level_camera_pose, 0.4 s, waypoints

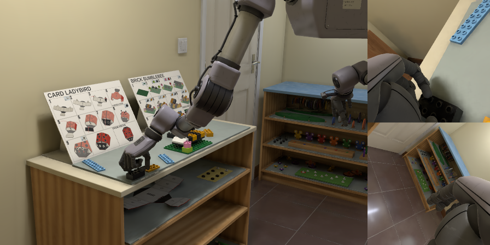R 636 389 1588, 31 95 8, 7 -11 99, 96, tips 15 -12 123, 26 105 124, 5 106 125, -16 106 122, -40 102 103. L -161 533 1339, 0 100 1, 94 0 34, 14, tips 15 -26 109, 23 -67 110, 5 -44 74, -11 -40 66, -27 -38 60. Base. Camera 1361, 0 25 97, 100 -1 0
R659597647531595508507489599096t500500500i500500500m500500500r500500500l500500500 L460633585500600501594500534014t500500500i500500500m500500500r500500500l500500500 B500500500

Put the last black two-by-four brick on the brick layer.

L460629585500600500594500533000t501495498i500505498m500500496r500500496l500500497
